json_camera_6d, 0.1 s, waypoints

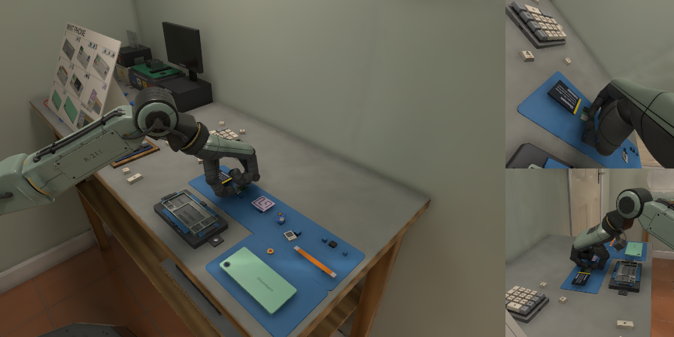R -34 54 728, 22 89 39, 77 -40 49, 0, tips 22 43 129, 25 69 131, 8 52 88, -14 48 78. Camera 461, -2 -83 -56
{"arm": {"position": [-0.034, 0.054, 0.728], "rotation": [-0.595, -0.200, 0.778, 0.774, -0.403, 0.488], "gripper": 0.000, "thumb": [0.022, 0.043, 0.129], "index": [0.025, 0.069, 0.131], "middle": [0.008, 0.052, 0.088], "ring": [-0.014, 0.048, 0.078]}}

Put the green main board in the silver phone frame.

{"arm": {"position": [-0.034, 0.054, 0.728], "rotation": [-0.595, -0.200, 0.778, 0.774, -0.404, 0.488], "gripper": 0.000, "thumb": [0.023, 0.049, 0.126], "index": [0.026, 0.063, 0.128], "middle": [0.008, 0.052, 0.084], "ring": [-0.014, 0.048, 0.074]}}
